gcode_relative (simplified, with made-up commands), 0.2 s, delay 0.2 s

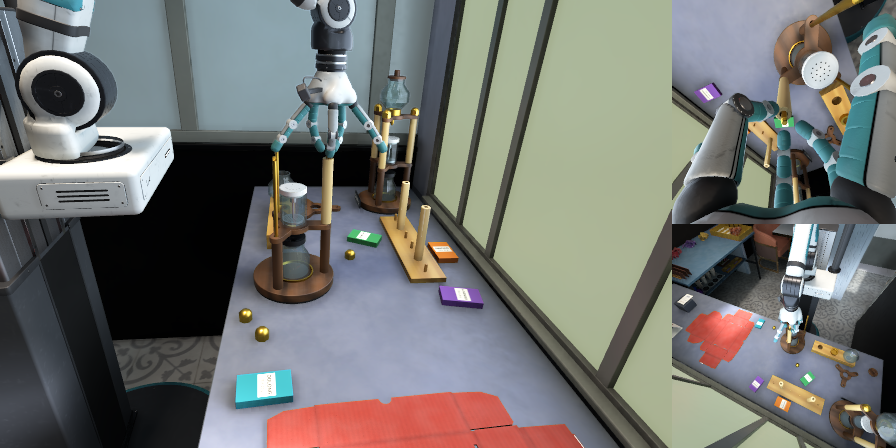R 501 39 326, 0 0 -100, 7 100 0, 30, tips 0 -23 146, 108 -35 134, 14 19 146, -13 18 146, -106 -34 135. Base. Camera 349 -737 531, 20 88 -43, 98 -20 4

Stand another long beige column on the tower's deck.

G91 G1 X2.0 Y0.3 Z15.5 A0.0 B0.0 C0.0 S34.8
